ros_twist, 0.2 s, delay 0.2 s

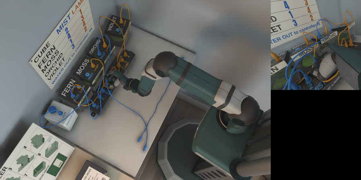R 685 93 77, 63 63 -45, 72 -70 4, 1, tips 17 35 106, 18 56 109, 7 45 62. Base. Camera 253 470 1361, 19 -31 -93, -83 -56 2

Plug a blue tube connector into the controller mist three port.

twist: {linear: {x: -0.001, y: 0.001, z: -0.025}, angular: {x: 0.02, y: -0.02, z: 0.01}}
gripper: {position: 0.001}
thumb: {thumb_x: 0.000, thumb_y: 0.000, thumb_z: 0.000}
index: {index_x: 0.000, index_y: 0.000, index_z: 0.000}
middle: {middle_x: 0.000, middle_y: 0.000, middle_z: 0.000}
cmd_vel: {linear: {x: 0.000, y: 0.000}, angular: {z: 0.00}}
